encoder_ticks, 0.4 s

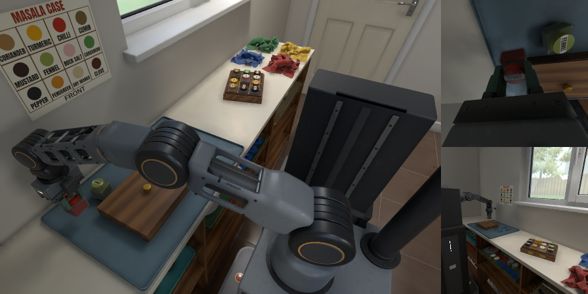R joints 77 63 46 0 71 9, 200 -609 111, 0 0 -100, -100 -7 0, 35. Torso joints 541. Base. Camera 371 -60 703, -65 -33 -69, -47 88 2
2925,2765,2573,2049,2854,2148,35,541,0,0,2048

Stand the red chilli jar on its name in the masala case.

2994,2678,2678,2049,2835,2406,26,541,0,0,2048
